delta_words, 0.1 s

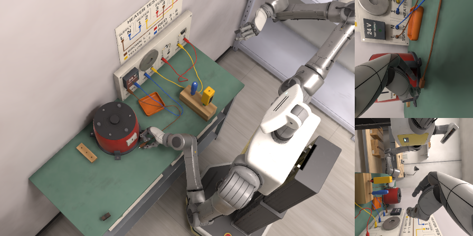R 353 1383 1022, -81 57 -9, -12 -32 -94, 19, tips 15 26 134, 17 76 135, 7 47 80, -10 43 71. L -64 1722 614, -65 71 -28, 44 5 -89, 10, tips 16 -32 134, 16 -71 136, 7 -47 80, -11 -44 71. Base. Camera 1755, 5 92 40, 100 -6 0

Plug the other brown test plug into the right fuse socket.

R right 0 open 1t500499500i499500500m500500500r500500500 L left 3 down 15t500501500i500500500m500500500r500500500
